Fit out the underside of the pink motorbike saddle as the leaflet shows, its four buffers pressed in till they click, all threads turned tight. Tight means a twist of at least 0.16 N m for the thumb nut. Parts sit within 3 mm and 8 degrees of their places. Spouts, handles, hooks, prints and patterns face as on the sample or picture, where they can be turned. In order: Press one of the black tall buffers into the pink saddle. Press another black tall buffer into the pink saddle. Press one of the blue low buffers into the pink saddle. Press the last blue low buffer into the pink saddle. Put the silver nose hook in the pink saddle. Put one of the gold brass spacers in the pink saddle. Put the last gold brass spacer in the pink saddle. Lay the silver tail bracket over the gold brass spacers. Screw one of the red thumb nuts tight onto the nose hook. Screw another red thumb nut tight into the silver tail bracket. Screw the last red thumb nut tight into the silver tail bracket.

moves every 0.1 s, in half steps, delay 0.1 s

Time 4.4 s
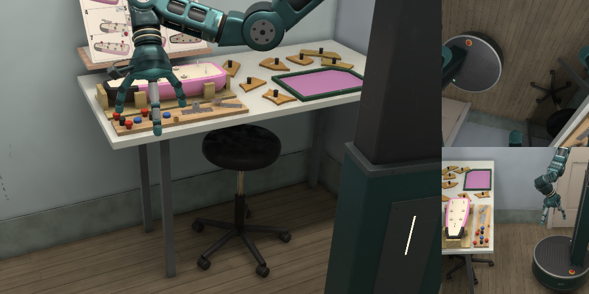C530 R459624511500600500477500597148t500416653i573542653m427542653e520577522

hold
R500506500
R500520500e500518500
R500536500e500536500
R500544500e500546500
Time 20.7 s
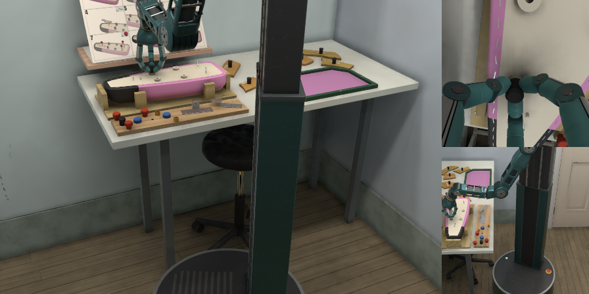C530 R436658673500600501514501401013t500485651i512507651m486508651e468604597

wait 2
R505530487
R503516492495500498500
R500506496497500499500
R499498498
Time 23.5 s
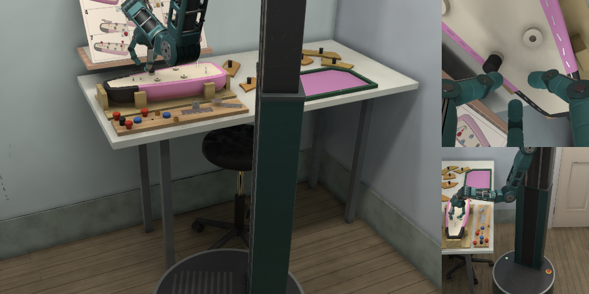C530 R432650663480594527430505429034t500475652i522513653m479512652e470610583

R491508473499562534500
R491508473497562535500
R491508473493560537500
R491508473492560538500
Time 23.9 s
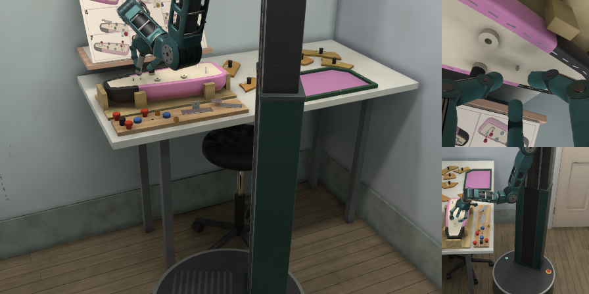C530 R430652657472588538406484468034t500475652i522513653m479512652e471611580

R491510473487560537500
R490510471485558538500
R491508473485558537500
R493508472482558536500
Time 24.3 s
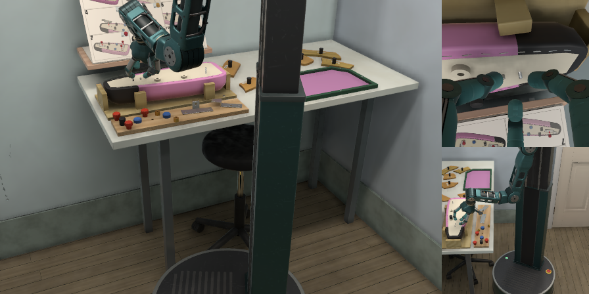C530 R428654651466583545411457513034t500475652i522513653m479512652e472611577

R493510472480556537500
R492510470478556537500
R492508470476556536500
R495510471475556535500
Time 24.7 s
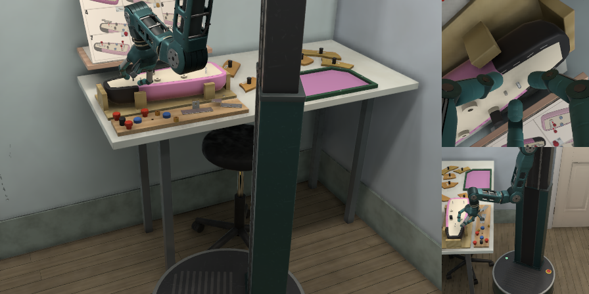C530 R426656645464580548440441554034t500475652i522513653m479512652e475612575

R493510472474556533500
R493510472471558532500
R492508470470558530500
R492508470469558528500
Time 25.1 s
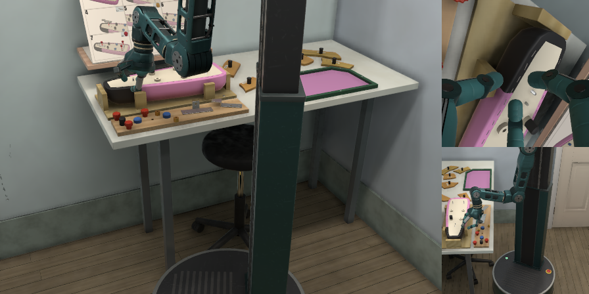C530 R425658638465581548484445582034t500475652i522513653m479512652e478613572

R494510470469558527500
R495510471469558524500
R495510471469558522500
R493510472469560519500
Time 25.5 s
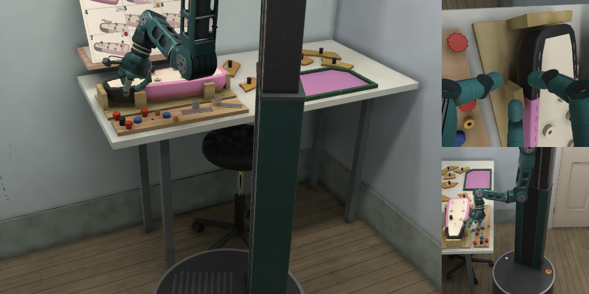C530 R423660632469585543532467589034t500475652i522513653m479512652e482613568

R494510470469562518500
R494510470469560515500
R494510470469562513500
R495510471470562511500
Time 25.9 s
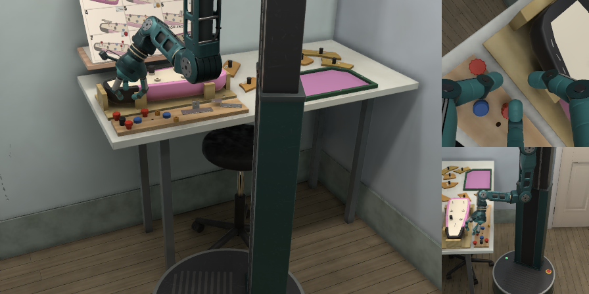C530 R422662625476590535571492570034t500475652i522513653m479512652e485614563

R495510471470564508500
R495510471471564505500
R495510471472564502500
R495510471474566502500
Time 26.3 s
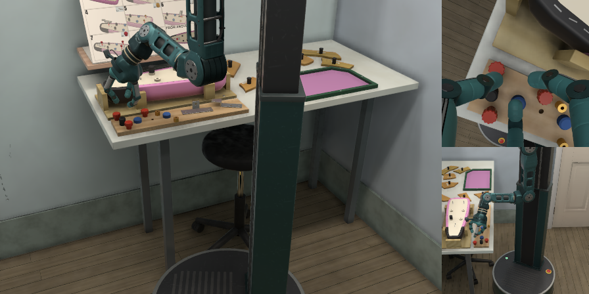C530 R421664619484596524595508529034t500475652i522513653m479512652e488614559

R494510470477566498500
R493510472478564495500
R493508477479556494500
R495506480484546495500
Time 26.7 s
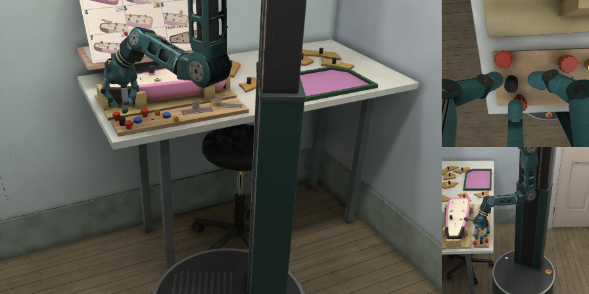C530 R420667612495599511598508479034t500475652i522513653m479512652e489613558

R498504487491526495500
hold
hold
hold
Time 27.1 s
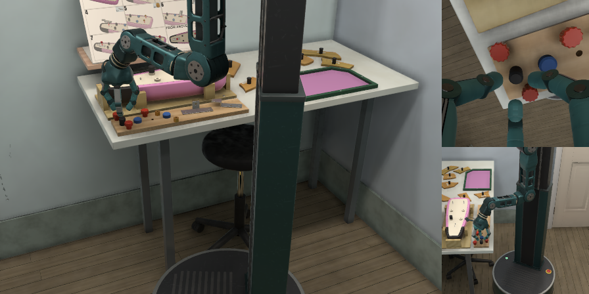C530 R420668610499600504591503459034t500475652i522513653m479512652e488614560

R500514500497500490500
R498528501496500482500
R496532500497500486500
R498530501499500494500t500502500i497499500m502499500
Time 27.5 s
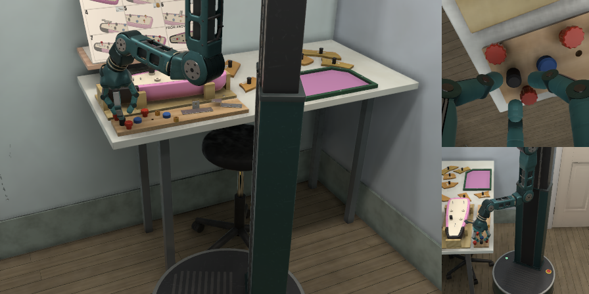C530 R420671610507600503591495459034t500475652i522513653m479512652e485614562

R502526499t500504500i496497500m504498500
R502522499
R502514499t500504500i495497500m504498500
Rt500504500i495497500m504498500
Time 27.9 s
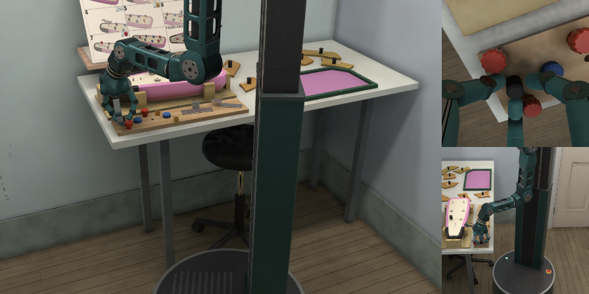C530 R420677610509600502591493459026t500478652i518511653m482510652e484614563

Rt500504500i495497500m504498500
Rt500504500i495497500m504498500
Rt500502500i499499499m504497500
Rt500506497i491495495m508495495
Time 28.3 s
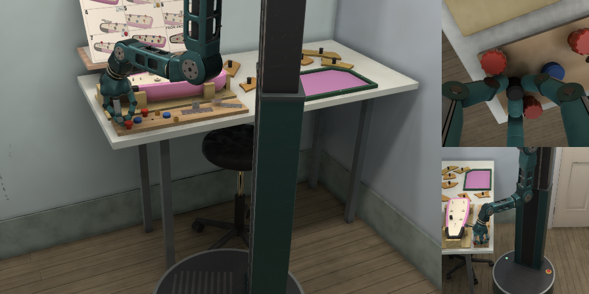C530 R420677610508600502591493459018t500482653i514508653m485509653e484614563

Rt500518491i477486484m523487485
Rt500527483i466481473m532481473
R498498501t500521488i472484480m526485481
R499484503
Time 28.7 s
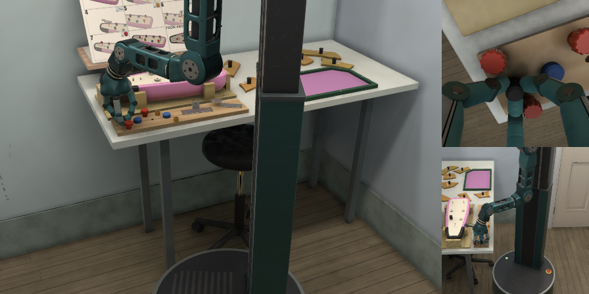C530 R420677610508600502591493459014t500484651i513507652m487508651e484614563

R504468507
R513458527
R525454550499500503500
R533454571
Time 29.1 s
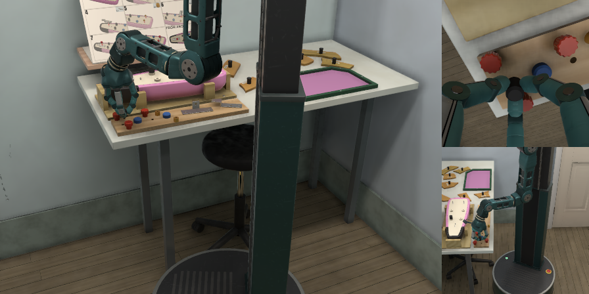C530 R422670614508600502591494459014t500484651i513507652m487508652e484614563

R539456583499500503500
R541460589498500505500
R541462589
R543464588499500503500
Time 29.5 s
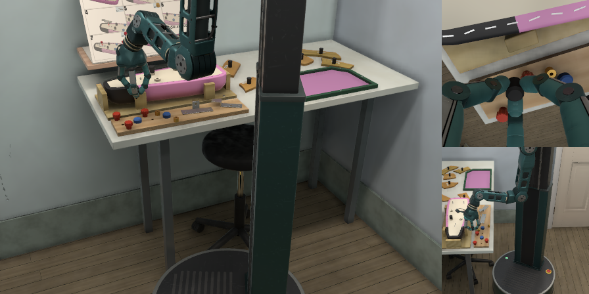C530 R430661632504600501591497459014t500484651i513507652m487508652e480613568

R543464588499500503500
R541466589500500504500
R539468583500500504500
R533476566
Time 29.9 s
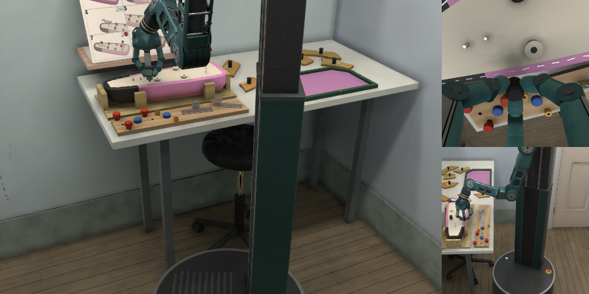C530 R439653651501600500591499459014t500484651i513507652m487508652e477611581

R522484545
R511492522
hold
hold
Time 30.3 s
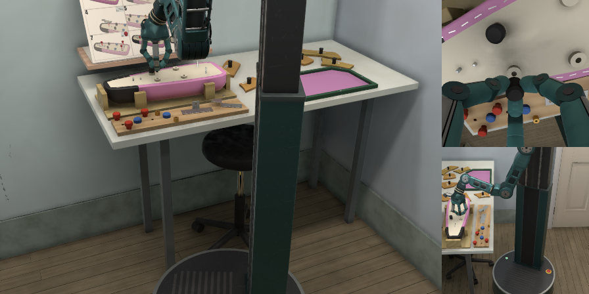C530 R443650659500600500591500459014t500484651i513507652m487508652e477609590

hold
hold
R497514499501500497500
R496528497503500492500
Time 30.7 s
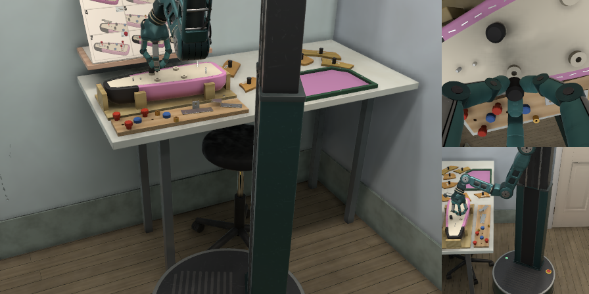C530 R443651659501600501591500459014t500484651i513507652m487508652e477609590

R498528496
R499520498501500497500
R500516500
R500516500
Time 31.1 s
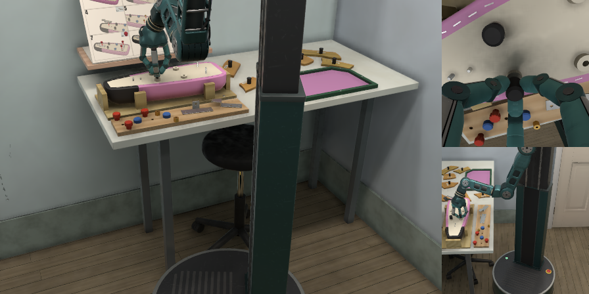C530 R443656658504600502591497459014t500484651i513507652m487508652e476609589

R501522497499500498500
R502526495497500499500
R503534492496500497500t500522487i472483479m527484480
R505542491494500496500t500524485i468482475m530482476
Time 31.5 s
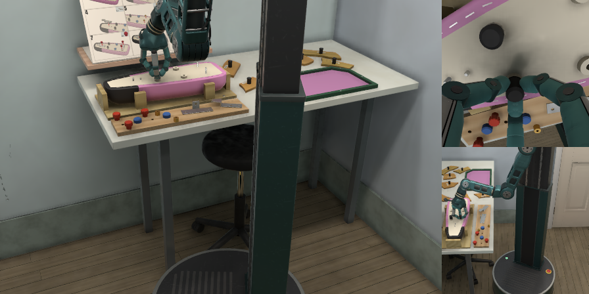C530 R443658659504600502591497459014t500484651i513507651m487507651e476609589

R505542491t500527483i466480471m533481472
Rt500528482i465480469m534480471
hold
Ri465480470
